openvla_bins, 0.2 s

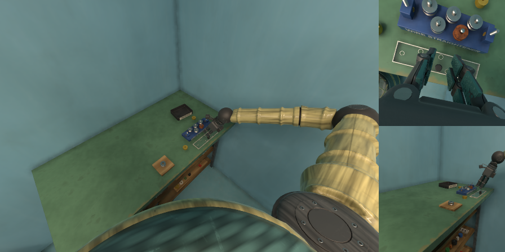R 131 34 1019, -30 40 87, 71 -51 48, 34. Base. Camera 843, 0 -68 -73

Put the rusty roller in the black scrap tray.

124 104 115 124 131 123 96 128 128 128
